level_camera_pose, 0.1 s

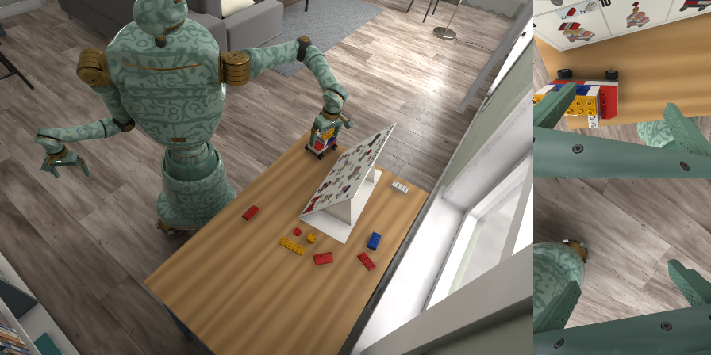R -779 1060 844, 0 100 -1, -99 0 -14, 110. L 285 858 913, 1 100 0, -86 1 -51, 110. Base. Camera 1741, 4 78 63, 100 -6 0
R305765461500600499401500486110 L571714478501600500414501449110 B500500500

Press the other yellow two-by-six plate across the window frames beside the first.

L564716465501600500408501461110
